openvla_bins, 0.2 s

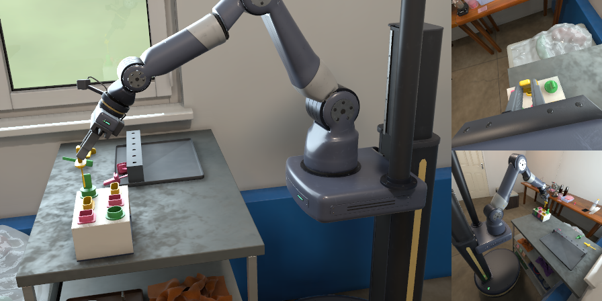R -339 3 1255, -58 80 17, -21 -35 91, 19. Base. Camera 683, -4 -93 -36

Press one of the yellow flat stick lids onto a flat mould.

129 141 133 128 128 128 0 128 128 128
